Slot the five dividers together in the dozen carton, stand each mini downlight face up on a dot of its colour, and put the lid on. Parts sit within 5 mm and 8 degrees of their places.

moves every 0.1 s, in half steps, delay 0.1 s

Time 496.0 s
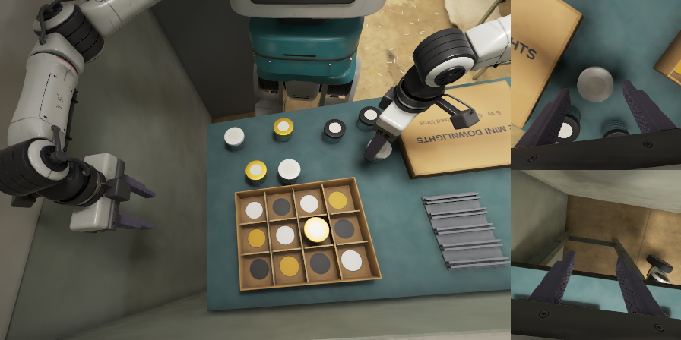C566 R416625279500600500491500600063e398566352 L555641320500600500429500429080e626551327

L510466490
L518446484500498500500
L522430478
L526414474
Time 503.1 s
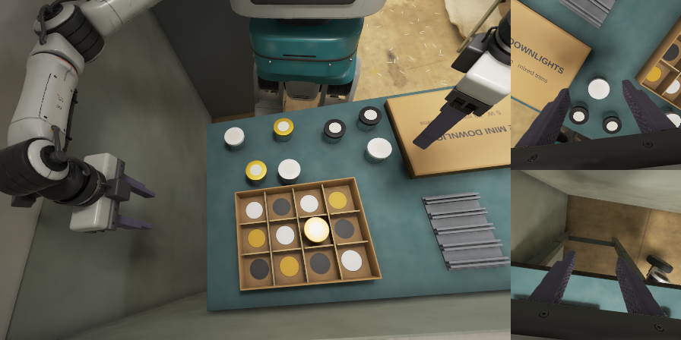C566 R416625279500600500491500600063e398566352 L566606309500600500430500429080e634546340

L494516504
L486534512
L478554520e492500488
L472570526e488500482
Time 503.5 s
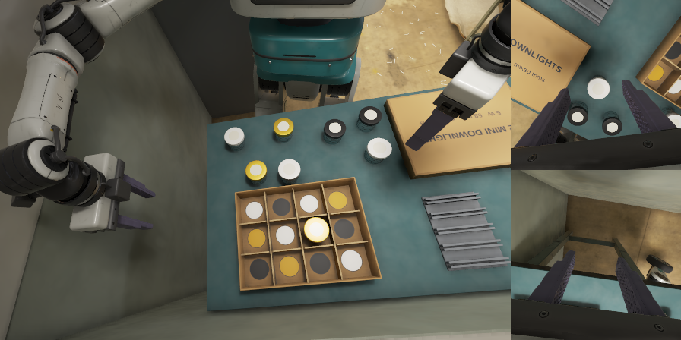C566 R416625279500600500491500600063e398566352 L564611311500600500430500429080e634546339

L469584531
L469592533
L474586526
L480574520
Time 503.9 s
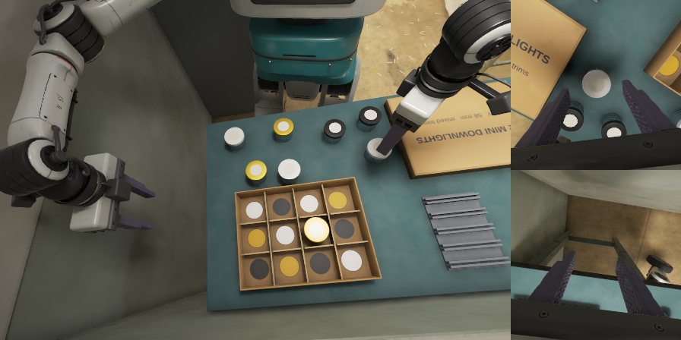C566 R416625279500600500491500600063e398566352 L557630318501600500430501429080e630547333

L488556512e484510478
L494538506500502500500
L498518500
L500506498
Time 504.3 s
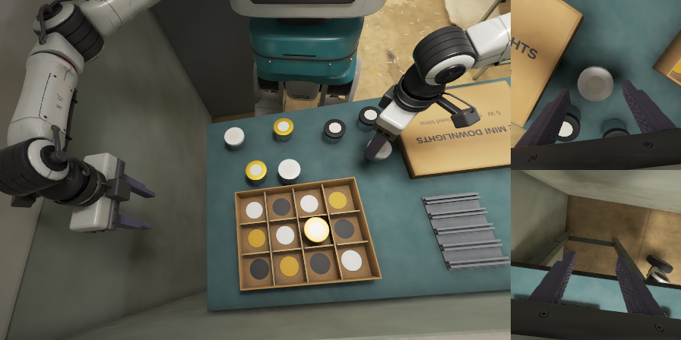C566 R416625279500600500491500600063e398566351 L555641320501600500429501429080e626550327

hold
hold
L504484496
L510466490
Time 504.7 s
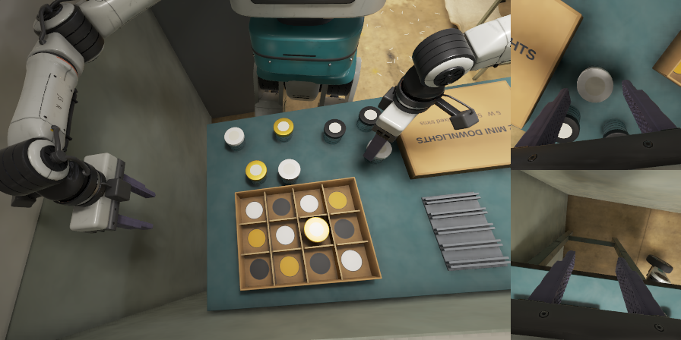C566 R416625279500600500491500600063e398566352 L555641320501600500429501429080e626550327

L516446484
L522430480
L526414474
L529406469e523484536
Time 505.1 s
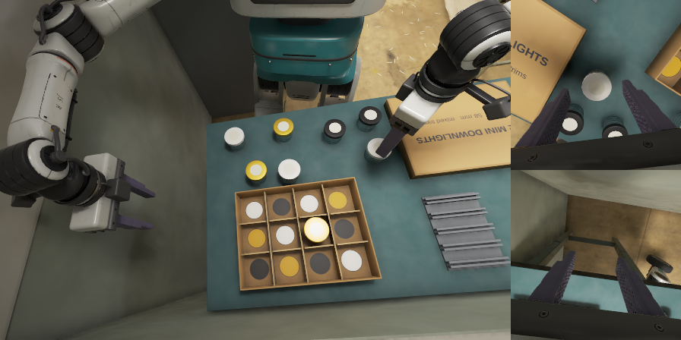C566 R416625279500600500491500600063e398566352 L559627316500600500429500429080e630549332

L528412474500500500500e515482530
L524424478
L518444482
L512464488
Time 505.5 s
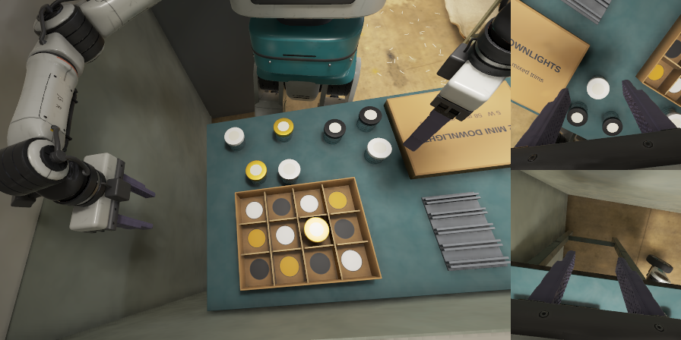C566 R416625279500600500491500600063e398566352 L564609310500600500429499429080e634546339

L506482494
hold
hold
hold
hold
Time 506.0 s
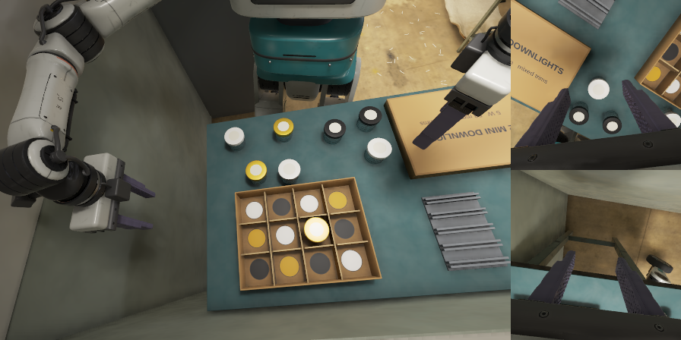C566 R416625279500600500491500600063e398566352 L566606309500600500429500429080e634545340

L494516506
L486534512
L478554520
L472570526e490504482
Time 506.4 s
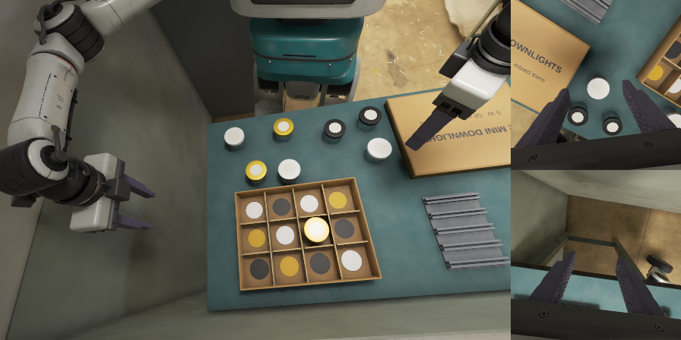C566 R416625279500600500491500600063e398566352 L564611311500600500429500429080e634545339

L471584531e484502476
L469590533
L472586526
L480574520
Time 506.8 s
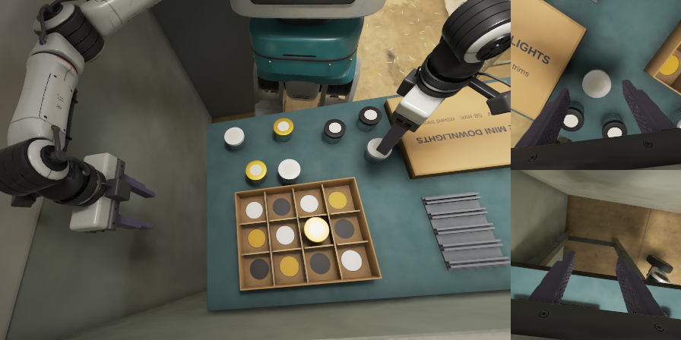C566 R416625279500600500491500600063e398566351 L557629318501600500429500429080e630546333

L490556512
L494538506
L498520500
hold
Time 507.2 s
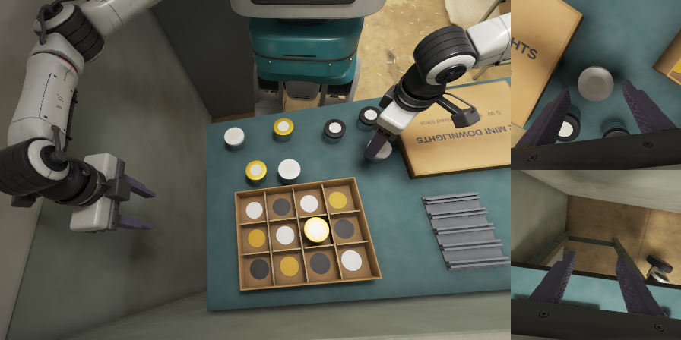C566 R416625279500600500491500600063e398566351 L555641320500600500429500429080e626550327

L500500500
hold
L500496500
L504484496
L510468490
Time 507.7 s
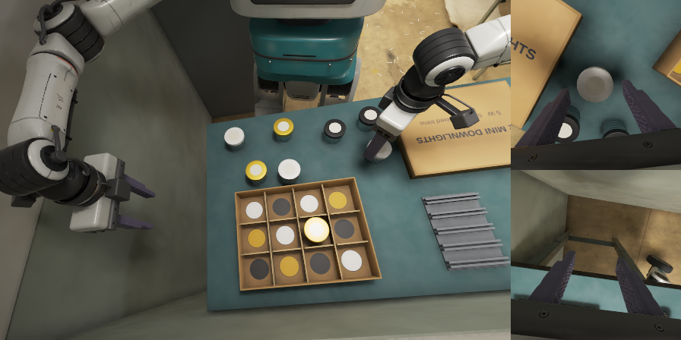C566 R416625279500600500491500600063e398566352 L555641320500600500429500429080e626550327

L516448484
L522430478
L528414474
L530406471
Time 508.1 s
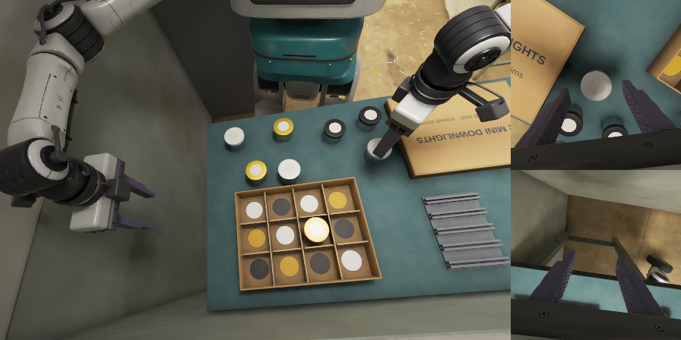C566 R416625279500600500491500600063e398566352 L558630317500600500429500429080e630549333

L528412474
L524426476
L518446482
L510464488
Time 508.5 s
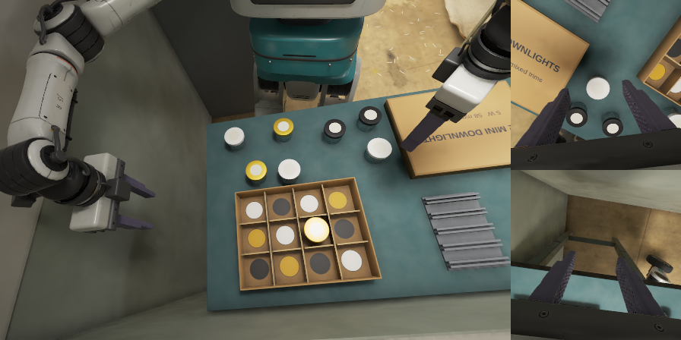C566 R416625279500600500491500600063e398566352 L564611311500600500429500429080e634547339

L506482494
L502494498
hold
hold
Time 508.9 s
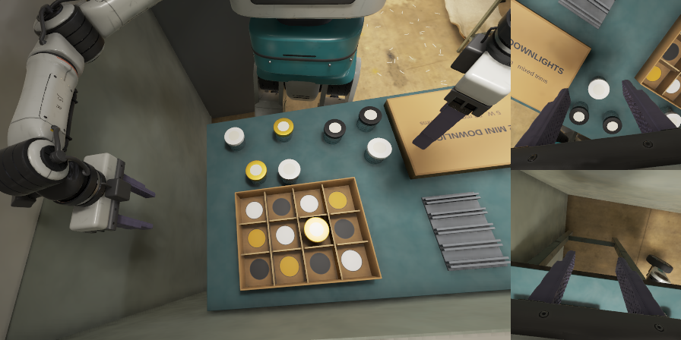C566 R416625279500600500491500600063e398566352 L566606309500600500429500429080e634546339

L494516506e498494500
L486534512
L480552520
L474570528
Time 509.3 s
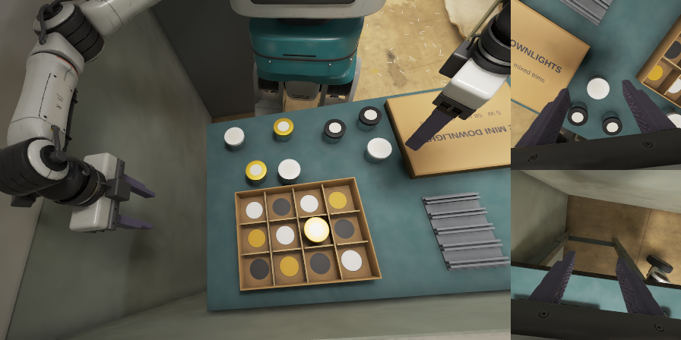C566 R416625279500600500491500600063e398566352 L564611311500600500429500429080e634546339

L469586533
L467592533e477508466
L474586526e477510468
L482574518e482514472
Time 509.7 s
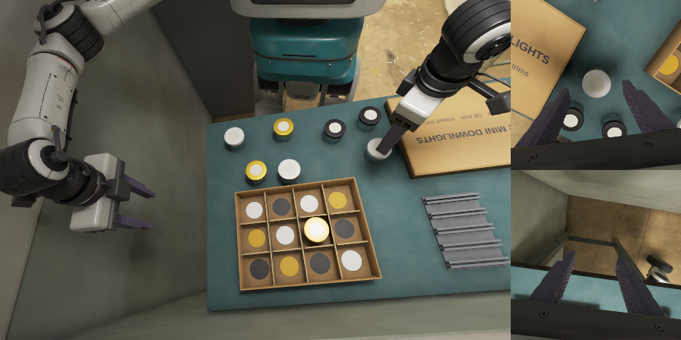C566 R416625279500600500491500600063e398566352 L557630318501600500429500429080e630548332

L488556510500498502500
L494538506
L498520502
hold
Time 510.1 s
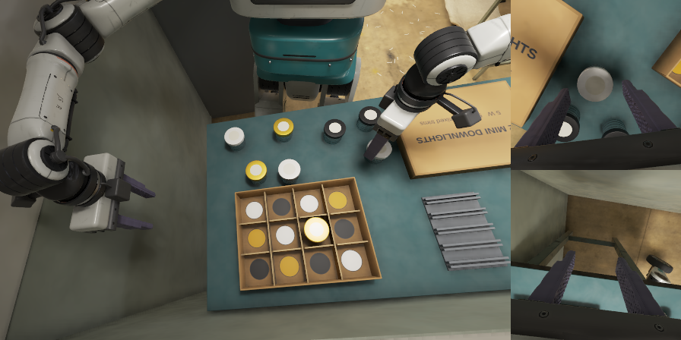C566 R416625279500600500491500600063e398566351 L555641320500600500430500429080e626551327

hold
hold
hold
L504484496
L510466490
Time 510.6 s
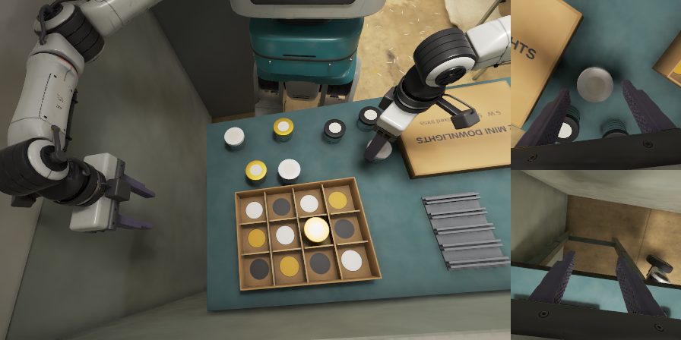C566 R416625279500600500491500600063e398566351 L555641320500600500430500429080e626551327

L518446484
L522430480
L526416474
L529406469e517480532
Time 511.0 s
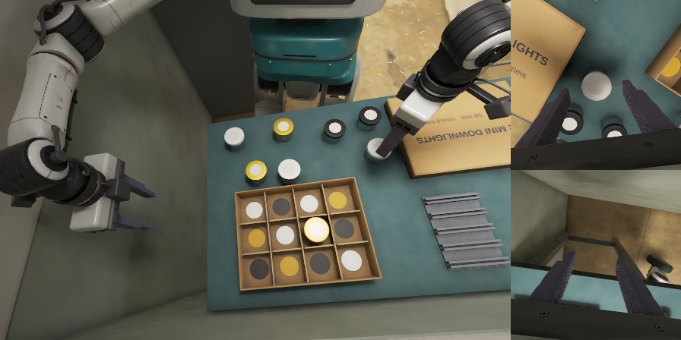C566 R416625279500600500491500600063e398566351 L559627316500600500430500429080e631550333

L528412474
L524424478
L518446484
L510464488
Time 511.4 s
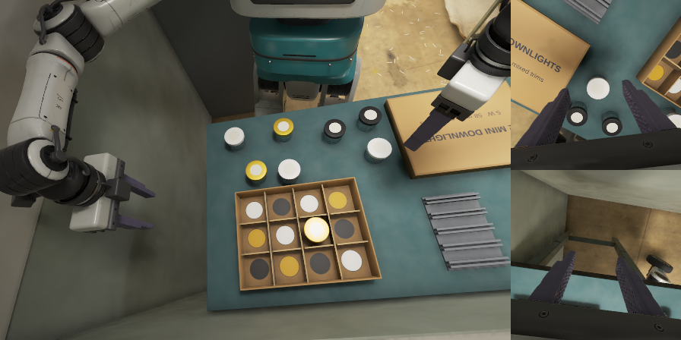C566 R416625279500600500491500600063e398566352 L564609310499600500430499429080e634547339

L504482494
L502496498
hold
hold
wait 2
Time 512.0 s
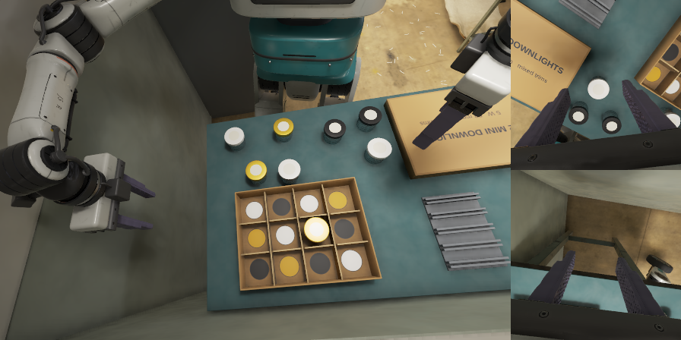C566 R416625279500600500491500600063e398566352 L565606309500600500430500429080e634546339

L494514506
L488532512
L480554520
L472570526e488502482
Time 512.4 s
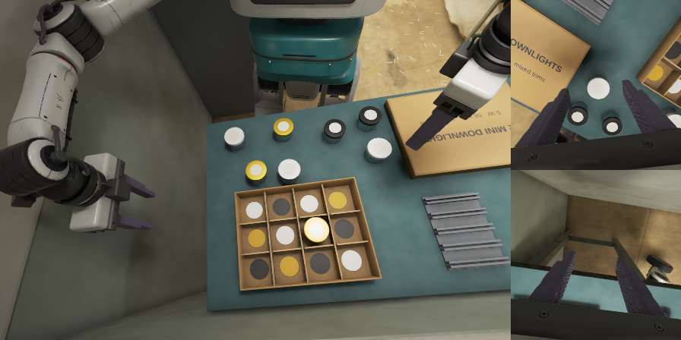C566 R416625279500600500491500600063e398566352 L564611311500600500430500429080e634546339

L469584531e482502474
L469590533e477508468
L472586528
L480574518
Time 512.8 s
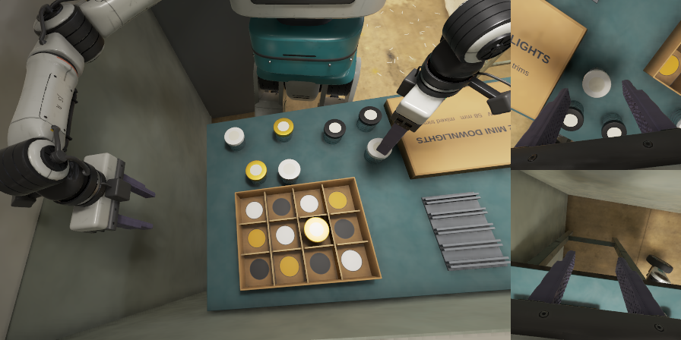C566 R416625279500600500491500600063e398566352 L557629318501600500430500429080e630547333

L488556510
L496540506
L498520502
hold
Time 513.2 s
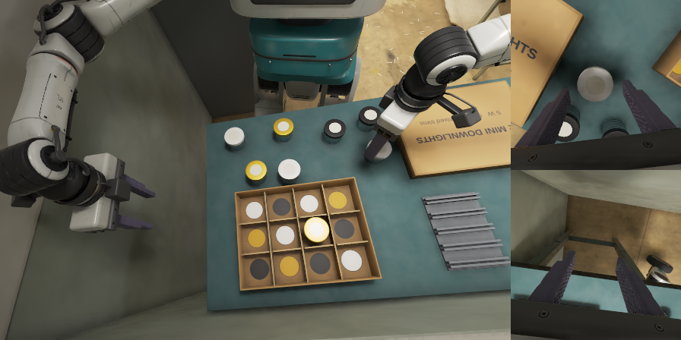C566 R416625279500600500491500600063e398566351 L555641320500600500430500429080e626551327

hold
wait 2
L506484496
L510468490
L516448484
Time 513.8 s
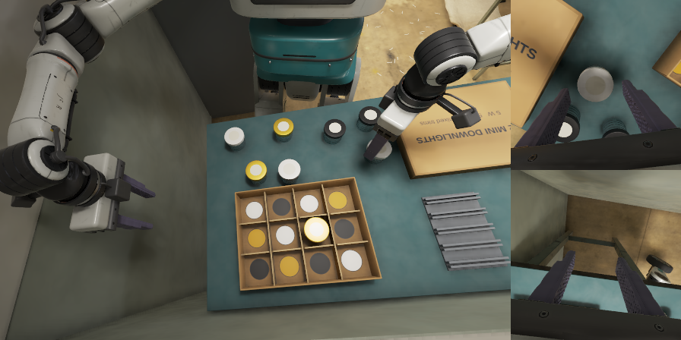C566 R416625279500600500491500600063e398566352 L555639320500600500430500429080e627551328

L522430478e523480534
L528414474
L530406471
L528412474
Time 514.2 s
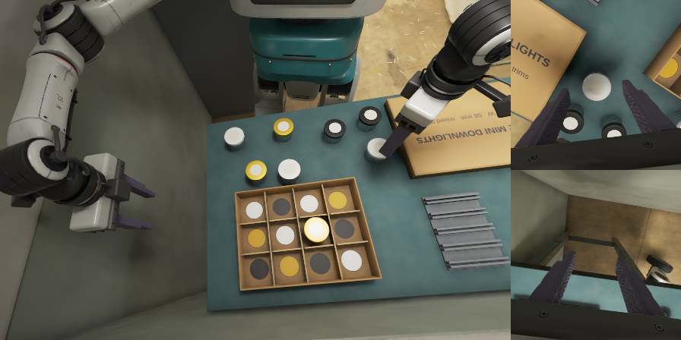C566 R416625279500600500491500600063e398566351 L560625315499600500430499429080e632548335

L524424478
L518444482
L512464488
L504482494
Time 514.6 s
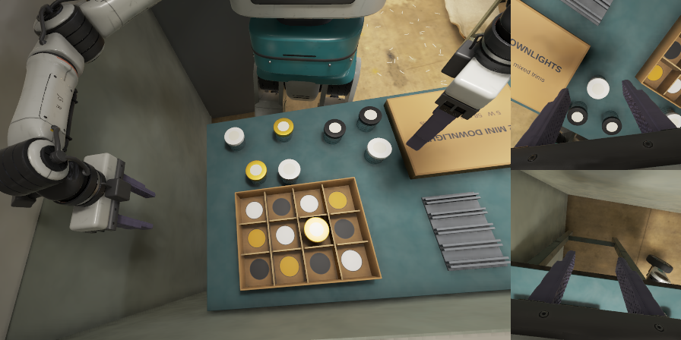C566 R416625279500600500491500600063e398566352 L565608310499600500430500429080e634546339

hold
hold
hold
hold
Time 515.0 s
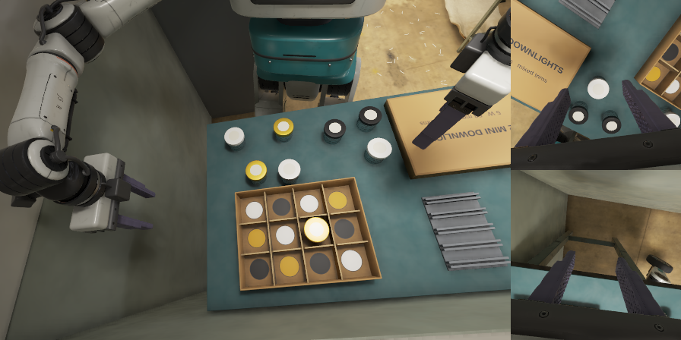C566 R416625279500600500491500600063e398566352 L565606309500600500430500429080e634546339

L496516506
L488534512
L480554520e494500490
L472570526
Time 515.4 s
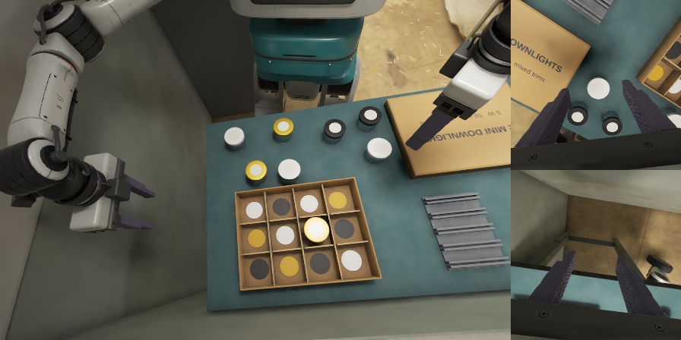C566 R416625279500600500491500600063e398566352 L564611311500600500430500429080e634546339

L469584531500502500500
L469592533
L474586526
L480572518e480510472
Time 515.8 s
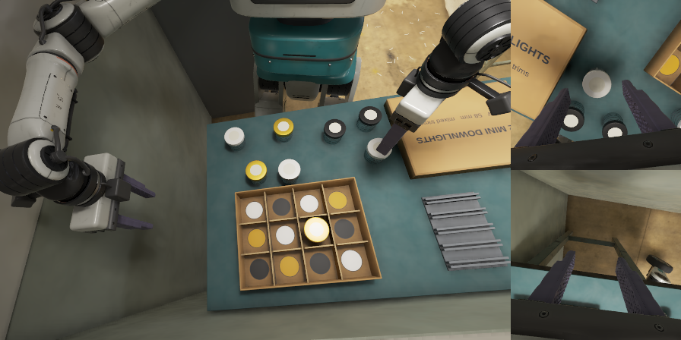C566 R416625279500600500491500600063e398566352 L557630318501600500429501429080e630548332

L488556510
L494538506
L498520502
L500506500
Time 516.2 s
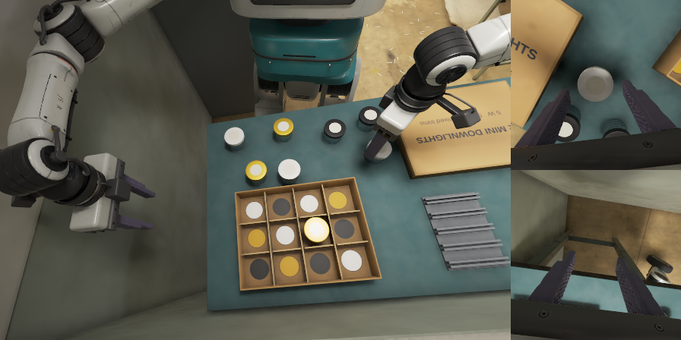C566 R416625279500600500491500600063e398566352 L555641320500600500429500429080e626550327

hold
hold
L504484496
L510466490
L516446482
